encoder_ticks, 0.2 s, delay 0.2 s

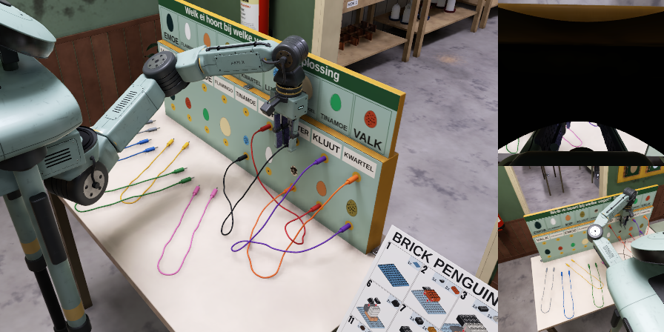R joints -22 111 75 84 -109 -106 -68, 713 -208 225, 2 1 -100, 2 -100 -1, 26. Torso joints 604. Base. Camera -58 -990 922, 52 63 -58, 77 -64 0
1794,3313,2903,3004,806,844,1272,26,604,0,0,2048

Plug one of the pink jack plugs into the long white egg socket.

1791,3321,2892,3003,797,833,1267,26,604,0,0,2048
